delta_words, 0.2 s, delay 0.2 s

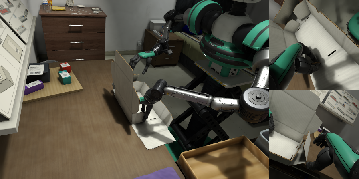R 80 517 970, -32 90 -31, -84 -42 -33, 67, tips 15 6 124, 21 88 125, 4 88 125, -13 88 121, -27 90 109. L 109 616 671, -4 97 -24, 40 -20 -89, 27, tips 15 -34 125, 20 -46 120, 4 -106 123, -13 -107 121, -28 -103 103. Base. Camera 1402, 6 56 83, 99 -11 0

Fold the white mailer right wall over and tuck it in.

R left 7 down 59 away 13 cw 14 tipright 9t500500500i500500500r500500500l500500500 L right 2 down 8 near 3 tipnear 1 tipright 1 close 15t502482494i500511494m500501502r500500500l500498500 B500500500
